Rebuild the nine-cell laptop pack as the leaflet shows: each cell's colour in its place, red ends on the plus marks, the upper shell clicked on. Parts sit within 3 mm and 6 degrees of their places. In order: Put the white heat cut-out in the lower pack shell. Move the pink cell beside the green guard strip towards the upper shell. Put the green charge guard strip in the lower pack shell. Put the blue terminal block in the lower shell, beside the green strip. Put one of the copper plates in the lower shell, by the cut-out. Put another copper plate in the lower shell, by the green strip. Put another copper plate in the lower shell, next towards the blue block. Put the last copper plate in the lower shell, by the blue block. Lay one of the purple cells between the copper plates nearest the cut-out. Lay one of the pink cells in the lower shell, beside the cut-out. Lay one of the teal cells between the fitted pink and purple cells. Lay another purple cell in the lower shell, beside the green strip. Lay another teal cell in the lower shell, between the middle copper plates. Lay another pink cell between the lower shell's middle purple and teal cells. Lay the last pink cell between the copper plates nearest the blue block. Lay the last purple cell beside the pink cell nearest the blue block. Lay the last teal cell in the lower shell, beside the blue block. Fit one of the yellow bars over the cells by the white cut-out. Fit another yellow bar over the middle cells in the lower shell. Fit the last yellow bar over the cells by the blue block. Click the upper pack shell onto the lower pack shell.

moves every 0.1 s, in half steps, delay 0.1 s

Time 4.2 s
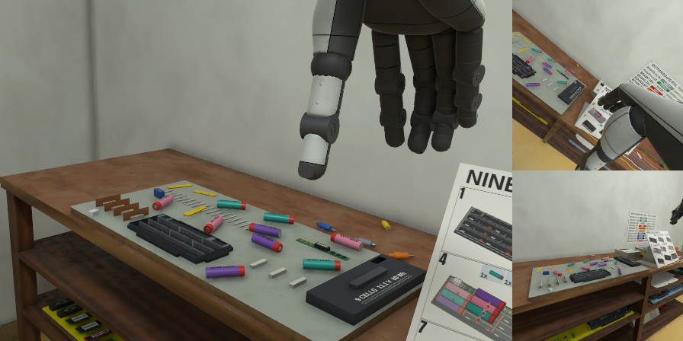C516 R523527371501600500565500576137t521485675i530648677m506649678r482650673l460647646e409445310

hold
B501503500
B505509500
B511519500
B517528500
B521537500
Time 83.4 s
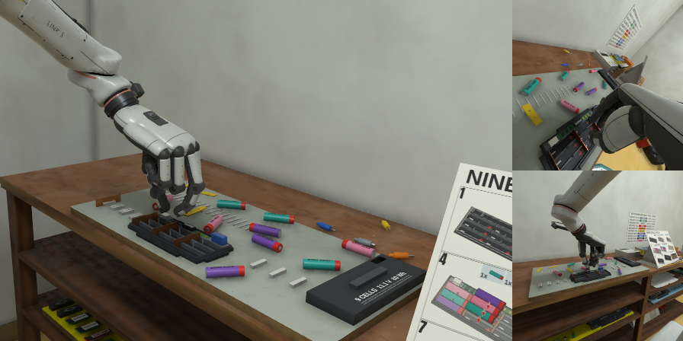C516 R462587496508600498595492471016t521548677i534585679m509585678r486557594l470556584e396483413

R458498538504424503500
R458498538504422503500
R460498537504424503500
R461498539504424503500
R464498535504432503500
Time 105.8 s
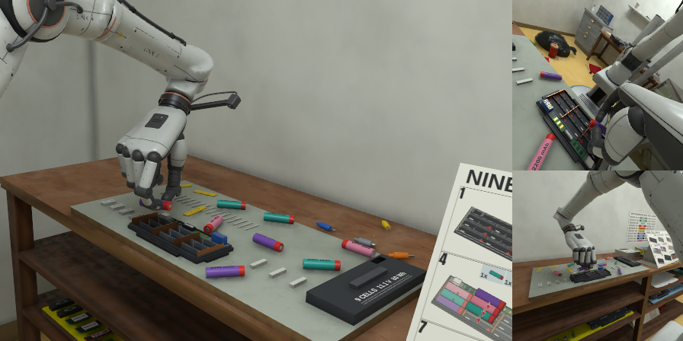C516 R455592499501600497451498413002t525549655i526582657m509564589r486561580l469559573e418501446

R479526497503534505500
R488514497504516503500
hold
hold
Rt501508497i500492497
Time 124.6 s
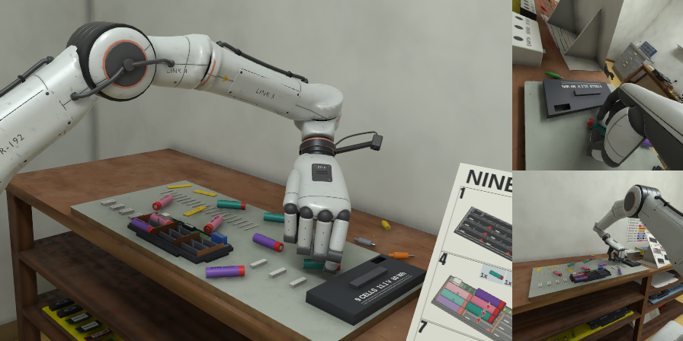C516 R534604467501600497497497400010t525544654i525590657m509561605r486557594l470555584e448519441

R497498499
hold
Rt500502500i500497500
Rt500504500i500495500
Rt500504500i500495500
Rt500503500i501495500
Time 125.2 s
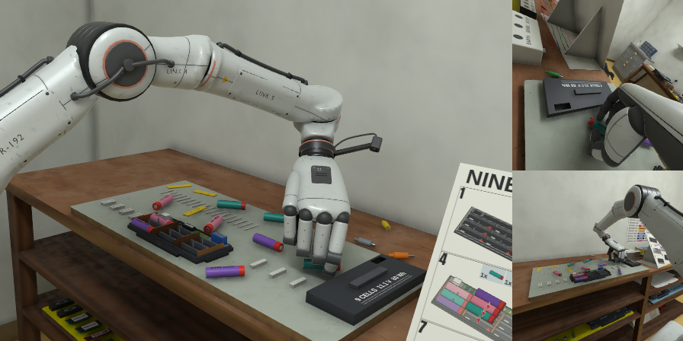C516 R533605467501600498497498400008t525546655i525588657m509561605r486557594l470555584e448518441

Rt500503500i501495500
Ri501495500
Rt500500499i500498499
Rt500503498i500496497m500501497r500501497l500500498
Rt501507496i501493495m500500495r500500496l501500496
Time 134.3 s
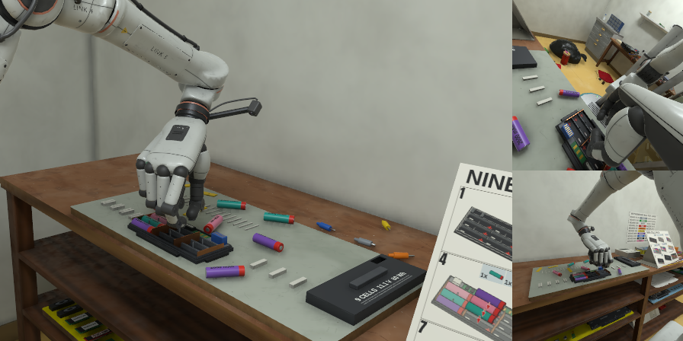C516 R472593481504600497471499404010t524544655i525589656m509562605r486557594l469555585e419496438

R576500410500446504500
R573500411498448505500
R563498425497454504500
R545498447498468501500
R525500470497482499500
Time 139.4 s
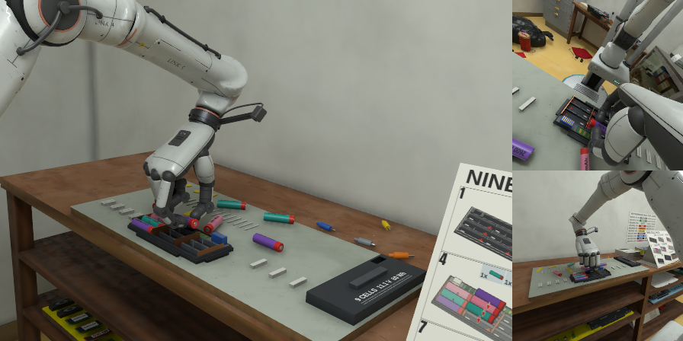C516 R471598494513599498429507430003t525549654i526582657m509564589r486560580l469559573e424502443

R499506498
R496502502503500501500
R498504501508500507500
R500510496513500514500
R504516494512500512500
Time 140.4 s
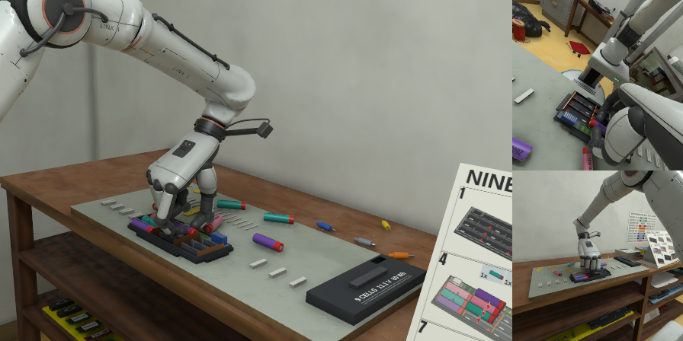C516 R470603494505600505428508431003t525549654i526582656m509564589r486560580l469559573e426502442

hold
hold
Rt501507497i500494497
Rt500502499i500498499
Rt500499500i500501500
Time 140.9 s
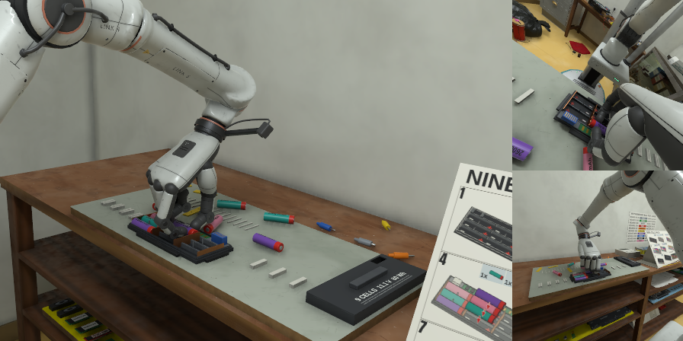C516 R471603494505600505428508431003t525549655i526582656m509564589r486560580l469559573e426502442

Rt500499500
Rt500498500i500502500
Rt500497500i500503501
Rt500496500i499507501m500499502r500499502l500499502
Ri499508501m500499508r500496504l500499504
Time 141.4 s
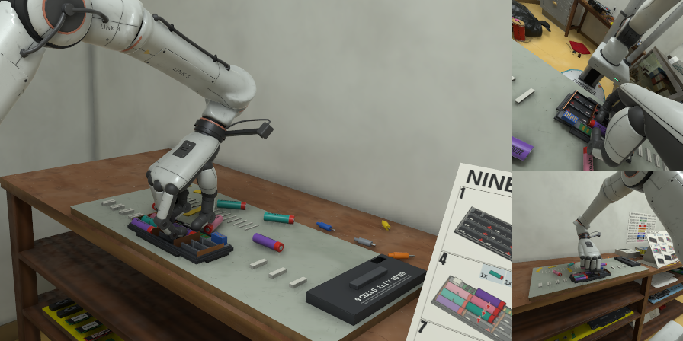C516 R471603494505600505428508431007t525546655i526583656m509564589r486560580l469559573e426502442

Rt500499500i498508501m500497511r500498508l500498504
Ri499502500m500498510r500499506l501498508
Rm500499507r500500504
R499498498i500499500m499501505r500500503l501499506
R499494498i500499500r500500503
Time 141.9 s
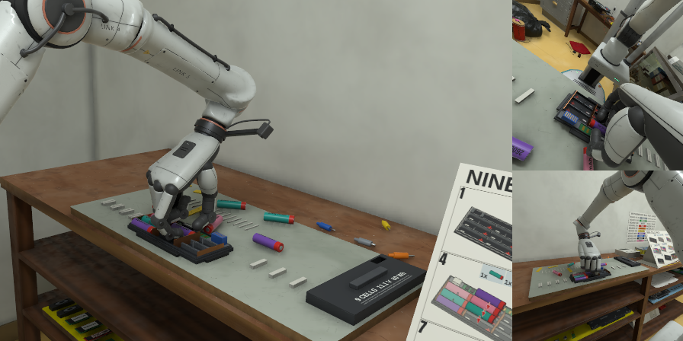C516 R471603494505600505428508431011t524544654i525590656m509561603r486557588l469556582e426502442

R499486498r500500503
R499476498m500500501r500500503
R499464498r500500503l500500501
R500458500500496500500
R503468505498484501500
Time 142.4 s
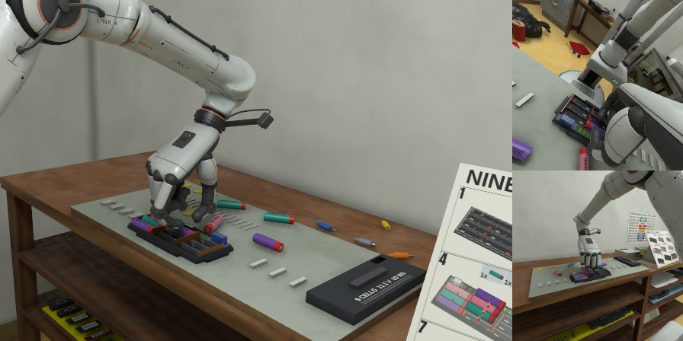C516 R470597494505600506429508430011t524544654i525590657m509562605r486557593l470556585e425501441

R506484513498466501500i500499500
R511492522498444501500
R511496528498430501500
R510498531497424499500
R511500532497420499500
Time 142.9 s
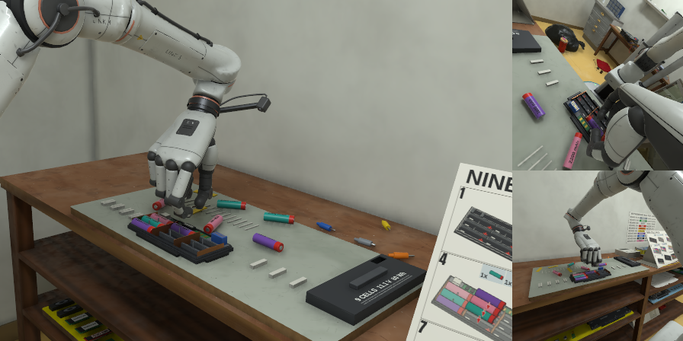C516 R473594499501600506466506406010t524544654i525590657m509561605r486557594l469556585e423502445

R513498531497420499500
R513498531499422498500
R513500531499422498500
R511500532499420498500
R510498531499422498500
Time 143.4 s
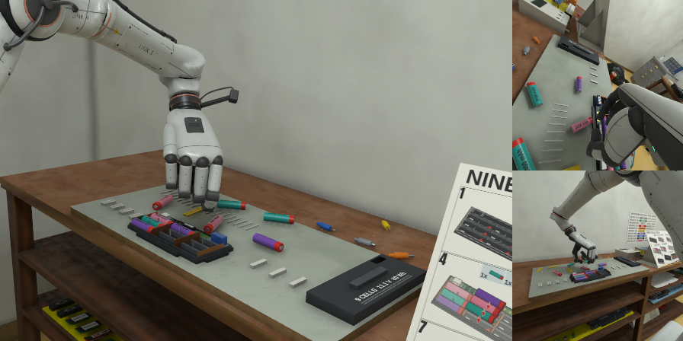C516 R476594508498600503539504408010t524544654i525590657m509561605r486557594l469556585e416500446

R510498531501420497500
R511498532501420497500
R511498532502422499500
R511498532504420498500
R512498530503422496500
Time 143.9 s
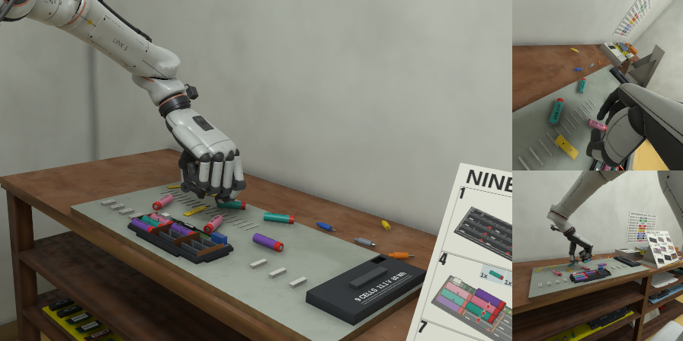C516 R479594517497600499591503458010t524544654i525590657m509561605r486557594l469556585e409494439

R510498531503422496500
R510498531504420498500
R510498531506420499500
R510496529506424499500
R510496524506434499500
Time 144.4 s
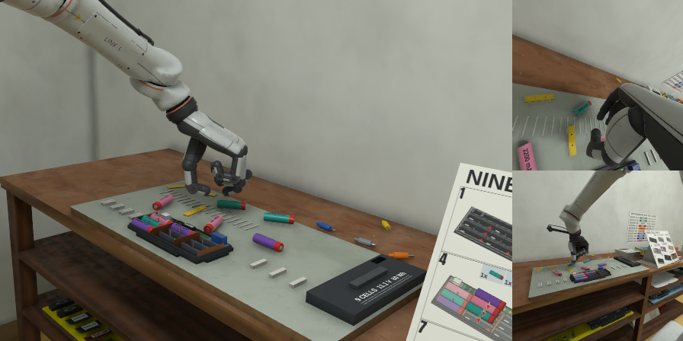C516 R482594526499600498595502531010t524544654i525590657m509561605r486557594l469556585e407489430

R508496521506444499500
R509498518506450499500
R508496516506456499500
R509496514504460500500
R506496513504462500500
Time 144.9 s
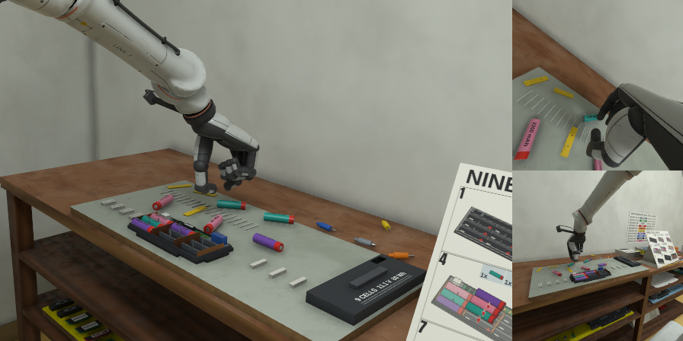C516 R484593532501600499569500572010t524544654i525590657m509561605r486557594l469556585e410489427

R507498514504462500500
R507500514504462500500
R506498513503464501500
R507498514504460503500
R508498516505456502500
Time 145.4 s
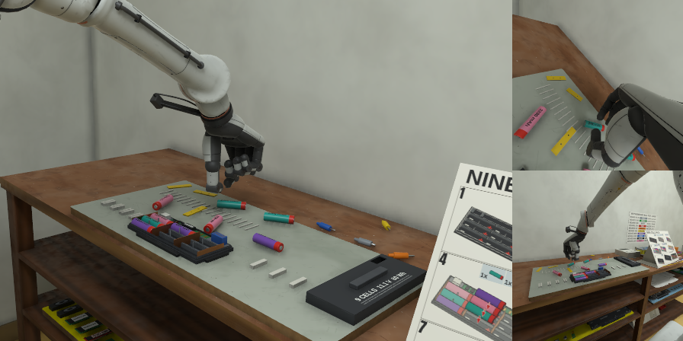C516 R486593536502600500539500592010t524544654i525590657m509561605r486557594l469556585e416491429

R508498516505462502500
R505496511504470503500
R503498505503482501500
hold
R499498498
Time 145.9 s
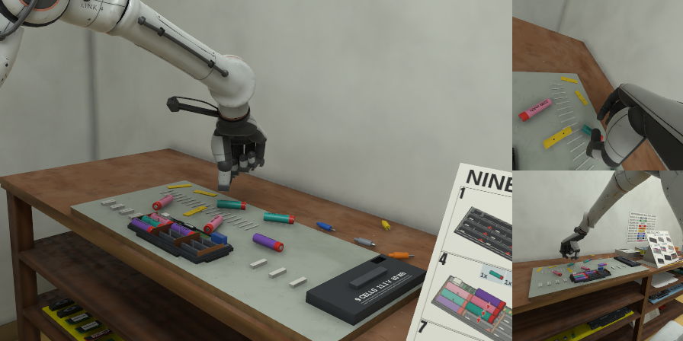C516 R487593540501600502512498599010t524544654i525590657m509561605r486557594l469556585e422495433

hold
hold
R501514497
R504532498501502502500
R502544499
R499540498
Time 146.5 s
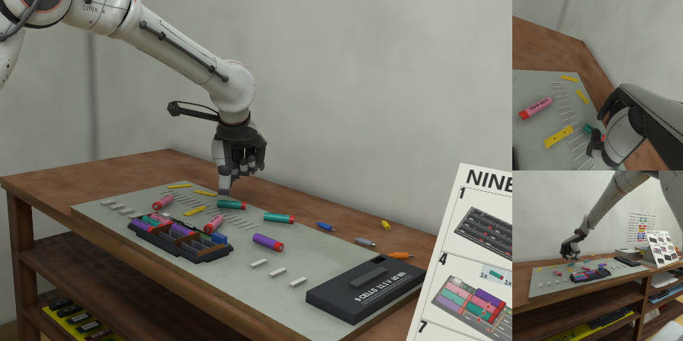C516 R488597539500600502513498599010t524544654i525590657m509561605r486557594l469556585e423496434

R498530496
R499520498
R499510498
hold
hold
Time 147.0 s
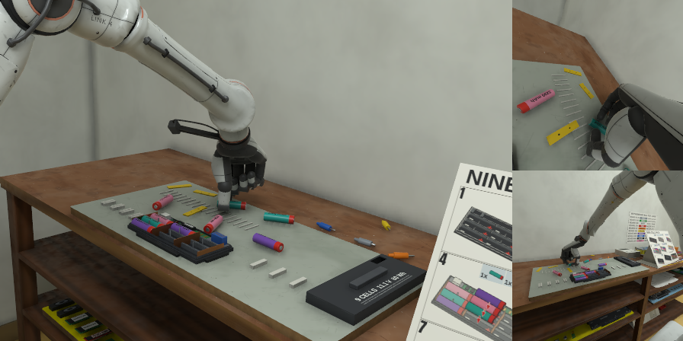C516 R488605540500600503513497599010t524544654i525590657m509561605r486557594l469556585e425498435

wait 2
Rt500504500i501495500
hold
Rt500504500i501495500
Rt500503500i500495500
Ri500495500
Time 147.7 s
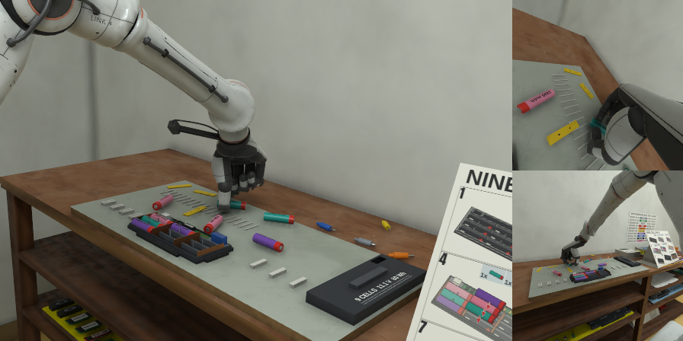C516 R488604540500600503513497599003t525549655i526584657m509562605r486557594l469556585e425498435

Rt500498500i500499500
Rt500501498i500497497m500500498r500500498l501500498
Rt501506497i501494496m500500495r500500496l501500496
R499496498t501508497i501492496r500500496
R499488498m500500495r500500496l501501496
R499474498t501508497i502492497m500500496r500500496l501501496
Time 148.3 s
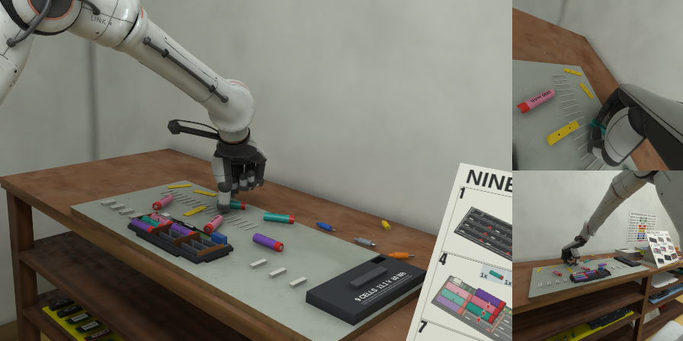C516 R488604540500600503513497599002t525549654i526582656m509562601r486557590l470556582e425498435

R499458498t501509497m500500496r500500496
R496450491500502500500i501492496m500500496r500501496l500501497
R487456473500508500500i501491496m500500496r499501496l500501497
R471466450500518500500m500500496r499501496l500501497
R454476420500530500500t501510496m500500496r499501496l500501497
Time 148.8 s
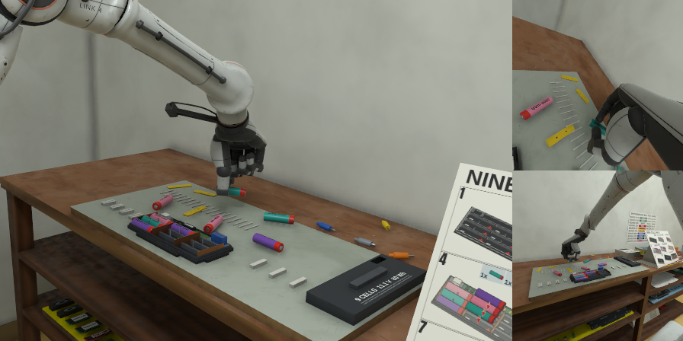C516 R486595537500600503516497599002t525549655i526582656m509562594r486558584l470558576e421494431

R442482399500538500500
R438490390498540501500m500502498r500502498l500501498
R438498395496538502500
R443500401496536500500
R447502410496534500500m500501499r499502499
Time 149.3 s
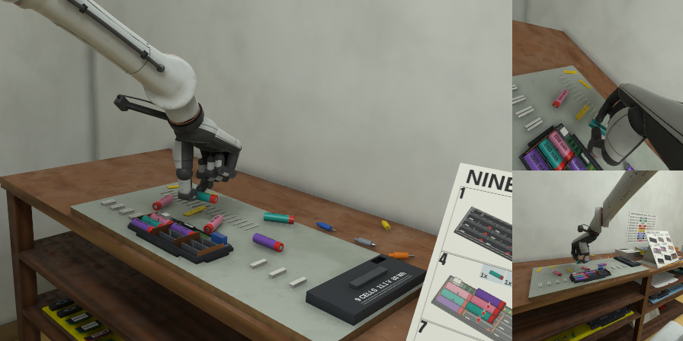C516 R472591512501600504547496588003t525549655i526582657m509563590r486559580l469559573e400483408

R453512418496530502500
R459524424496526502500
R470528448496518500500
R482524467496512500500
R493514486
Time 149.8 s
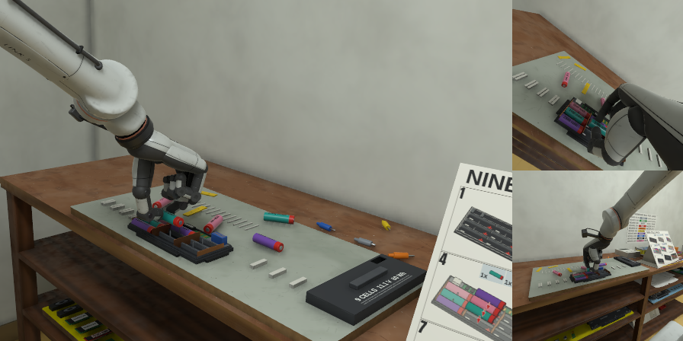C516 R460595492502600504569496573003t525549655i526582657m509564589r485561579l469559572e385482391

hold
hold
hold
R499504498493500495500
R499508498486502489500
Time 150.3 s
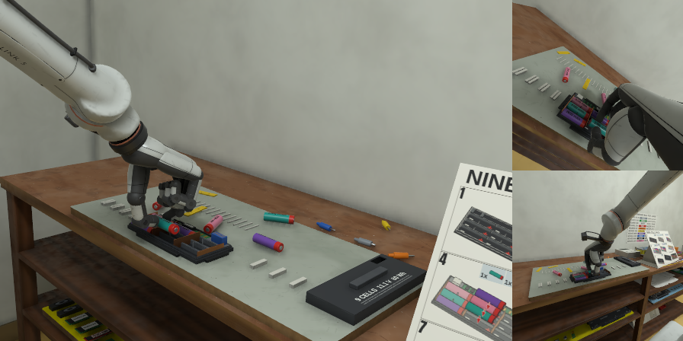C516 R459597490502600502570497571003t525549655i526582657m509564589r485561579l469559572e385482390

R500508500486502485500
R503506501
R502506499496500497500
R498504501
R496502502501500502500
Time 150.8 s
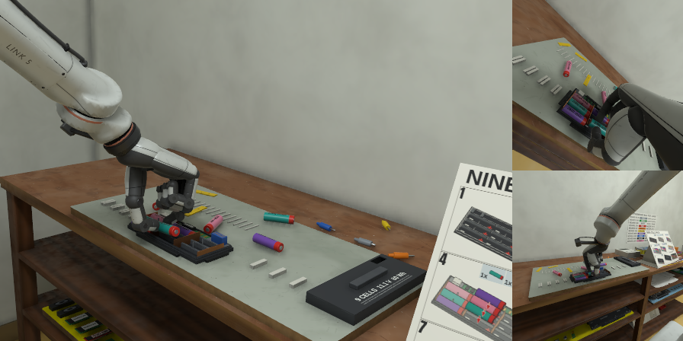C516 R460599490510599494571497570003t525549655i526582657m509564589r485561579l469559572e387482392

R497504499508500507500
R503508496515500513500
R505512496512500512500
R505514496508500507500
hold
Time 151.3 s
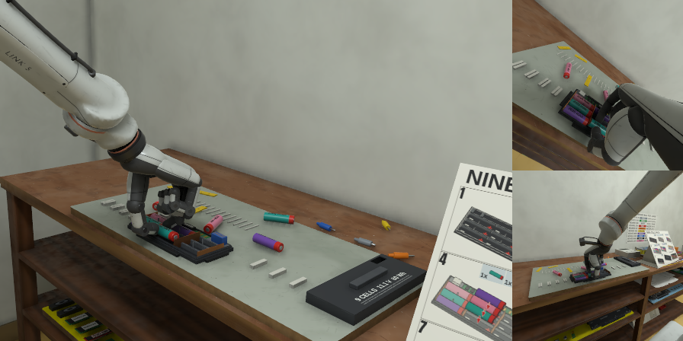C516 R459602490503600501571498570003t525549655i526582657m509564589r485561579l469559572e387482393

R501502497
hold
hold
Rt500505497i501496498
Rt500499500i500499500
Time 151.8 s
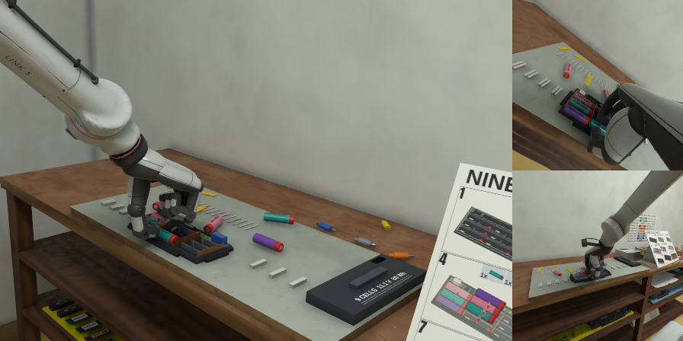C516 R459603490502600503571497570003t525549655i526582657m509564589r485561579l469559572e387482393

Ri500501500
Rt500498500i499502500
Rt500498500i499503500
Rt500497500i499504500
Rt500497500i499508500m500498506r500500504l501497503
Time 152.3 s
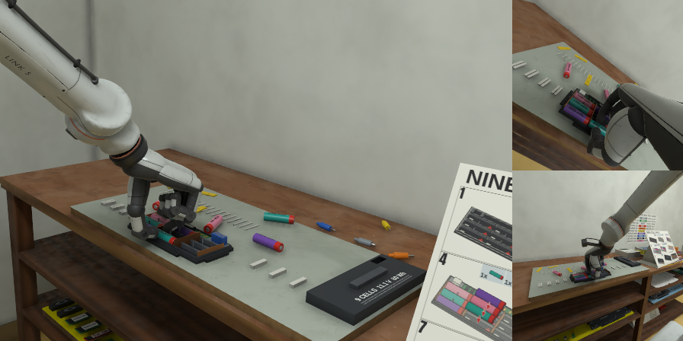C516 R459603490502600503571497570006t525547655i525583657m509564589r485561579l469559572e387482393

Ri499508500m500497510r500498505l501497505
Ri499507501m500497511r500497510l501497508
Ri500504501m500500509l501499506
Rm500501506r500500505
R502498499m500500503r500500503l501500502
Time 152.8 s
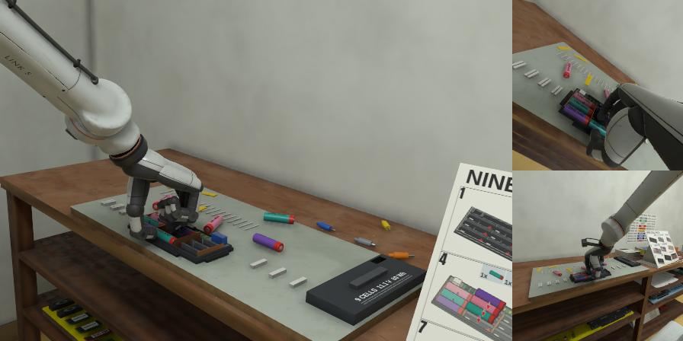C516 R459603490502600503571497570011t525544655i525591656m509561601r486558589l469556580e387482393

R502492499m500500502r500500503l500500503
R501482502i499500500
R500470500i500498500r500499502
R500460500i500497500l501500501
R499464503500502500500
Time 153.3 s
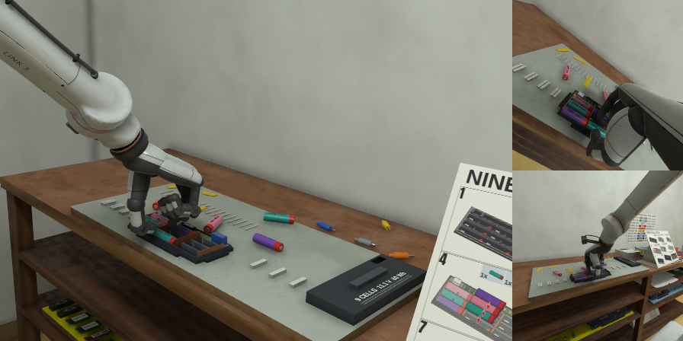C516 R460599490501600503571497570012t525544655i524592657m509561605r486558593l469556584e386482391

R497480512500508500500
R496492524498516501500
R494496534498524501500
R495496545500530500500
R493496559500538500500
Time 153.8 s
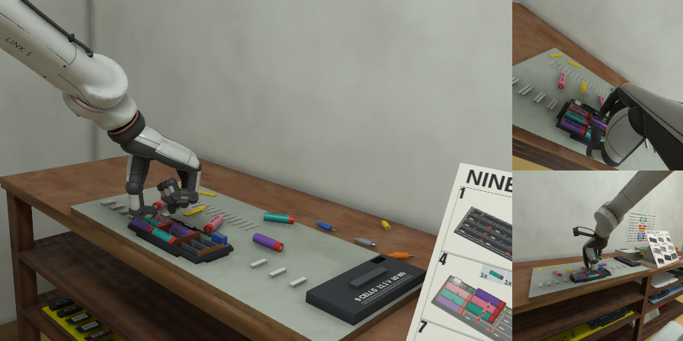C516 R459594495501600502579498562011t525544655i525590657m509561605r486557594l470555584e387482392

R492498571500546500500
R488498581499552498500
R487500588499558498500
R487500593499560498500
R487500593499560498500
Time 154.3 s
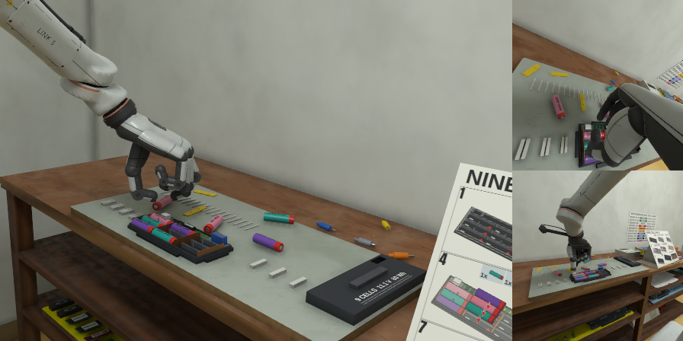C516 R456593514502600501598498521011t525544655i525590657m509561605r486557594l470556584e396483414

R487500588500558500500
R488502581500554500500
R491502564500542500500
R493502546501528502500
R496500520501514502500
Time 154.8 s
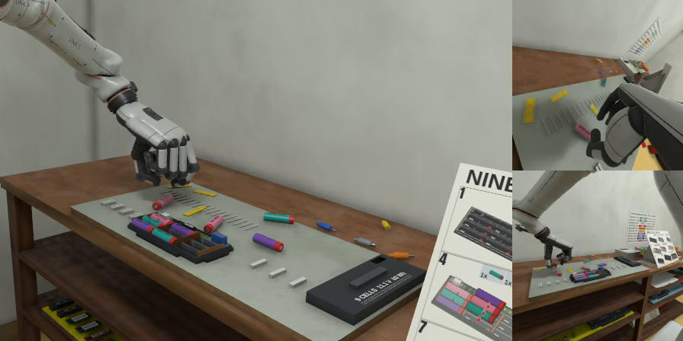C516 R453593537504600500595496470011t525544655i525590657m509561605r486557594l470556584e400497446

hold
hold
hold
R501518497501500502500
R503536496501502502500
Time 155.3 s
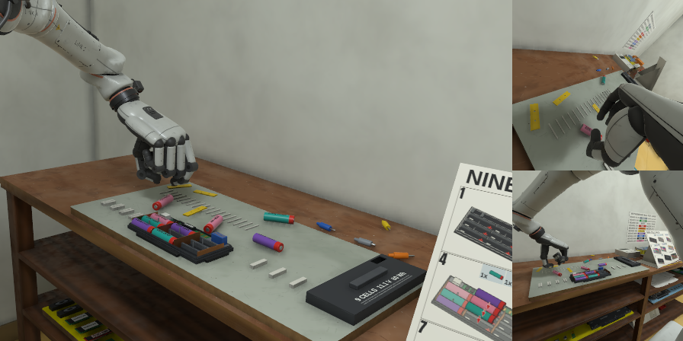C516 R453593540503600500593497464011t525544655i525590657m509561605r486557594l470556584e400499450

R503544496
R501534497
R498526496
R498518496500500500500
R501510497
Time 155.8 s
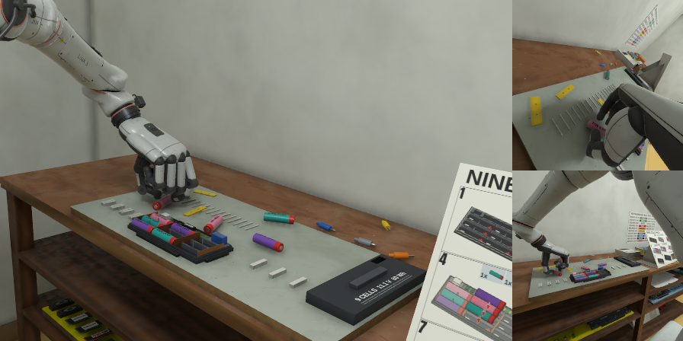C516 R453603540502600500593498464011t525544655i525590657m509561605r486557594l470556584e401502453

R501502497
hold
hold
Rt500502500i500497500
Rt500504500i501494500
hold
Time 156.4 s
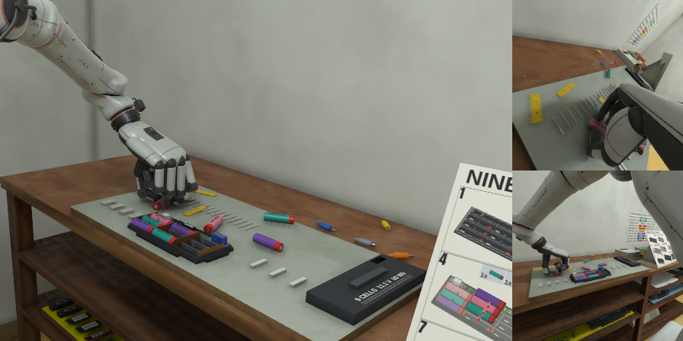C516 R453605540502600500593498463009t525545655i525588657m509561605r486557594l470556584e401502453

Rt500504499i501494499
Ri500494500
Rt500498499i500499499
Rt500501499i500497498m500500499r500500499l500500499
Rt500505497i501494496m500500496r500500496l501500496
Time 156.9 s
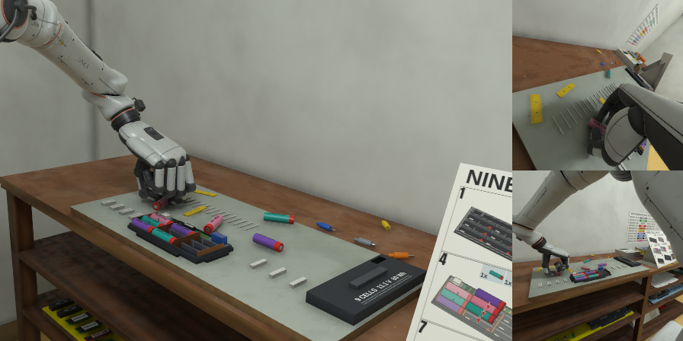C516 R453605540502600500593498463005t525546655i526583657m509561605r486557594l470556584e401502453

R499496498t501509496i501493496m500500495
R499488498t501508497i501494497m500500495r500500496l501501496
R501478497t501509497i501492497m500500495r500500496l501501496
R501464497m500500496r500501496
R502452495500498500500m500500496r500501496l500501497
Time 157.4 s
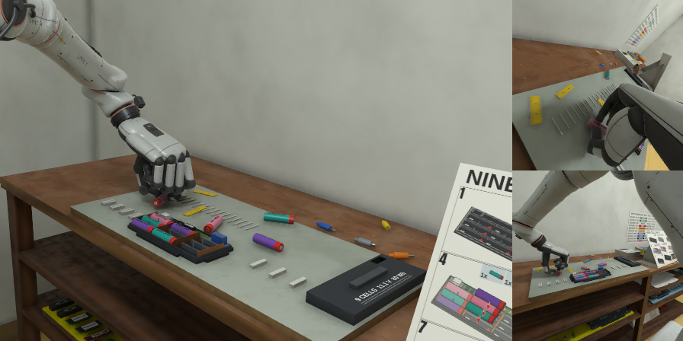C516 R453602540502600500593498464002t524548654i526581656m509562597r486557587l470557578e401501453

R507452477500484500500m500500496r500501496l500501497
R511462455500468500500
R516472432500454500500m500501496r500501496l500501497
R521482419500446500500
R521490410501440502500
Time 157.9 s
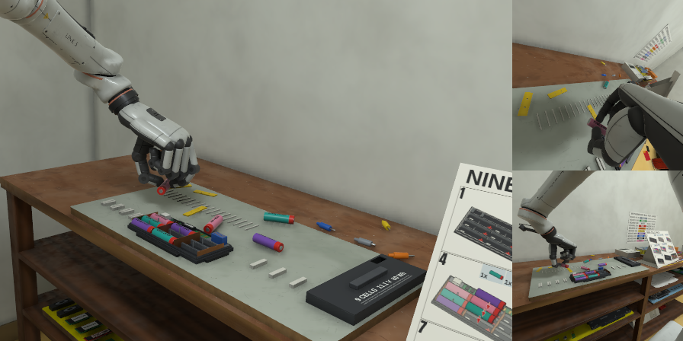C516 R455592529502600500599498490002t524548654i526581656m509562591r486558582l469558574e399492438

R521494405501436502500m500501498r499502498l500501499
R521496405500436500500
R519500415502442499500
R517504425502448499500
R515506435500456500500
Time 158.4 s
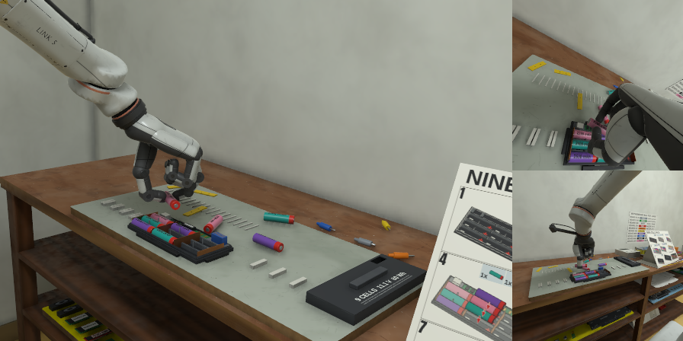C516 R461592506502600501589498546003t524548654i526581656m509564589r486560580l469559572e394482405

R512512447500464500500
R511520455500470500500
R508520467500478500500
R507514479500486500500
R504506489500492500500
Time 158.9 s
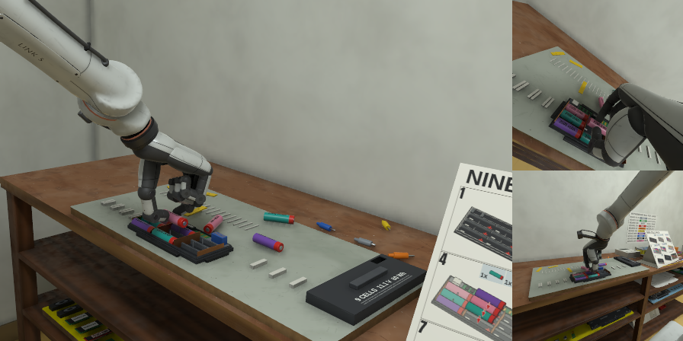C516 R464597494502600501572498570003t524548654i526581656m509564589r486560580l469559572e389482395

hold
hold
R499502498496504495500
R500506500490506489500
R498508501487506486500
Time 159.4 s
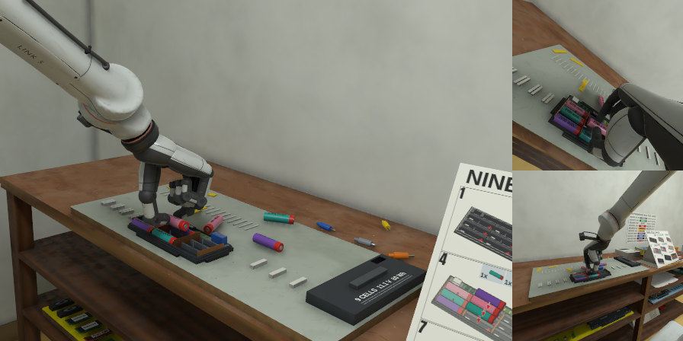C516 R464598493504600499571497570003t524548654i526581656m509564589r486560580l469559572e388482395

R501506502488506488500
R501506502494504492500
R500506500498500496500
R498506501
R496504502
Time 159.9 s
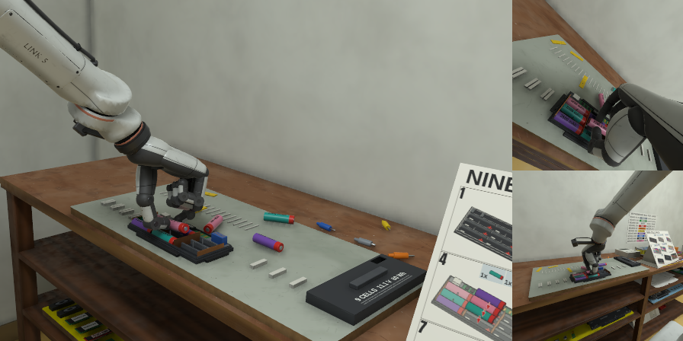C516 R464600493512599492573497568003t524548654i526581656m509564589r486560580l469559572e390482397

R498504501508500507500
R500504496514500515500
R505502496516500514500
R505500496
hold
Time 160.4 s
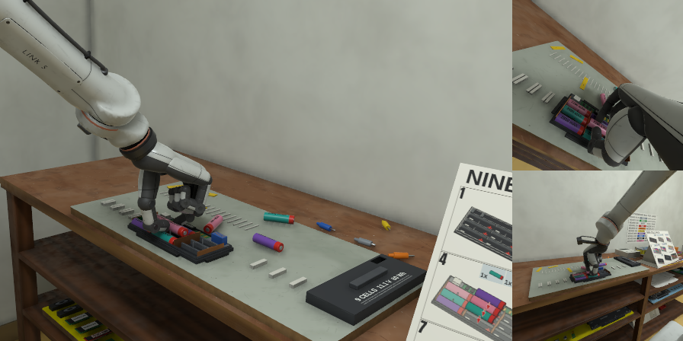C516 R464601494503600501573497568003t524548654i526581656m509564589r486560580l469559572e390482397

hold
hold
Rt501504499i501496498
Rt500501500i500499500
Rt500499500i500501500
Rt500498500i500502500
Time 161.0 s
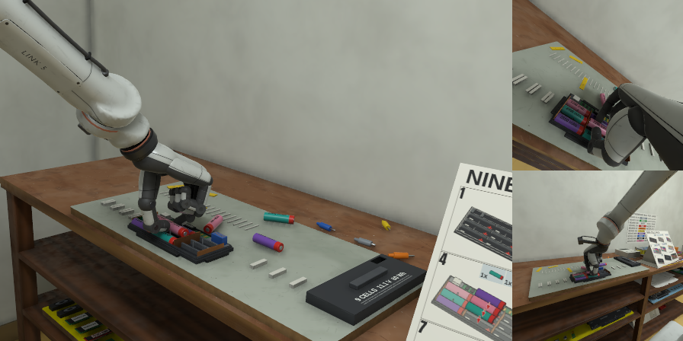C516 R464601493503600501573497568003t524548655i526581657m509564589r486560580l469559572e390482397

Rt500498500i500503500
Rt500495500i499506500m500499503r500499502l500499502
Rt500495500i499507500m500499508r501496504l500500504
Rt500495500i499507500m500497510r500498508l500499505
Ri499505500m500499510l501497508
